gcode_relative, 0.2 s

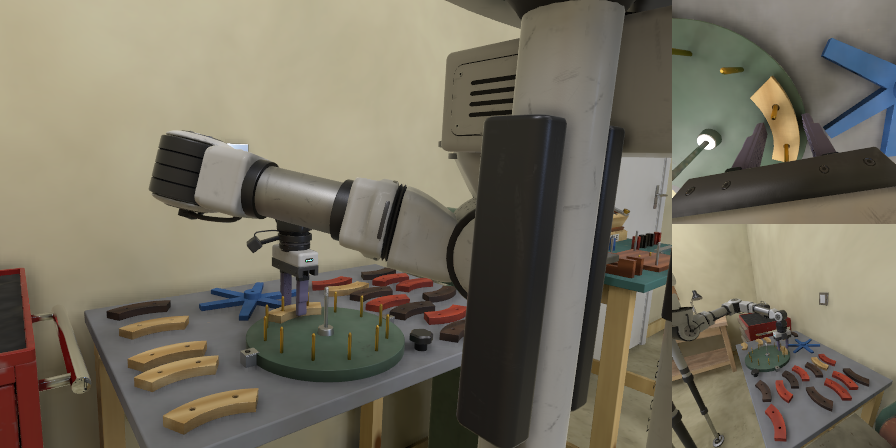R 750 -63 42, 0 1 -100, 100 0 0, 50. Base. Camera -18 392 351, 80 -58 -15, -59 -81 3

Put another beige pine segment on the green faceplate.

G91 G1 X6.6 Y12.5 Z28.2
